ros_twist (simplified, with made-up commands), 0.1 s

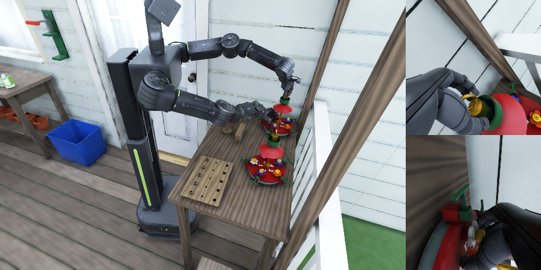R 652 153 49, 70 -12 -70, 23 97 6, 44, tips 9 13 104, 14 69 105, 3 69 105, -10 70 102, -23 71 92. L 692 138 232, 0 -1 -100, -58 -82 0, 36, tips 12 -15 104, 20 -63 105, 5 -64 105, -8 -34 55, -18 -33 47. Base. Camera 318 -921 774, -6 78 -62, 100 7 0

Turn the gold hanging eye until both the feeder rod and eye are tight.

right_twist: {linear: {x: 0.000, y: 0.000, z: 0.000}, angular: {x: 0.00, y: 0.00, z: 0.00}}
right_gripper: {position: 0.046}
right_thumb: {thumb_x: 0.000, thumb_y: 0.000, thumb_z: 0.000}
right_index: {index_x: 0.000, index_y: 0.000, index_z: 0.000}
right_middle: {middle_x: 0.000, middle_y: 0.000, middle_z: 0.000}
right_ring: {ring_x: 0.000, ring_y: 0.000, ring_z: 0.000}
right_little: {little_x: 0.000, little_y: 0.000, little_z: 0.000}
left_twist: {linear: {x: 0.000, y: 0.000, z: 0.000}, angular: {x: 0.00, y: 0.00, z: 0.00}}
left_gripper: {position: 0.036}
left_thumb: {thumb_x: 0.000, thumb_y: 0.000, thumb_z: 0.000}
left_index: {index_x: 0.000, index_y: 0.000, index_z: 0.000}
left_middle: {middle_x: 0.000, middle_y: 0.000, middle_z: 0.000}
left_ring: {ring_x: 0.000, ring_y: 0.000, ring_z: 0.000}
left_little: {little_x: -0.001, little_y: -0.005, little_z: 0.012}
cmd_vel: {linear: {x: 0.000, y: 0.000}, angular: {z: 0.00}}
